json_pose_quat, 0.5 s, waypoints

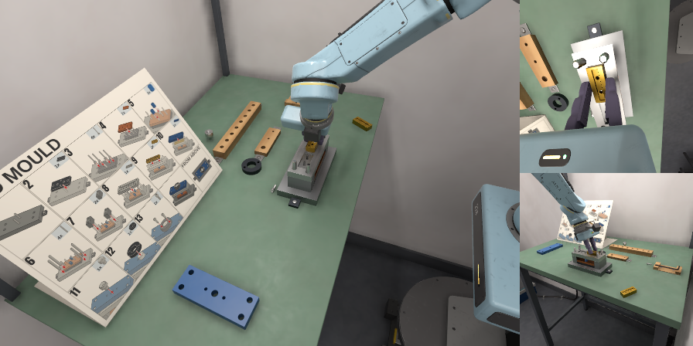R 575 11 93, 1 -34 -94, -100 0 0, 22. Camera 440 576 570, 33 -62 -71, -91 -41 -6
{"arm": {"position": [0.575, 0.011, 0.093], "rotation": [0.122, 0.697, -0.696, 0.125], "gripper": 0.022}}

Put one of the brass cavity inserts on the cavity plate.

{"arm": {"position": [0.575, 0.011, 0.104], "rotation": [0.122, 0.697, -0.695, 0.124], "gripper": 0.000}}
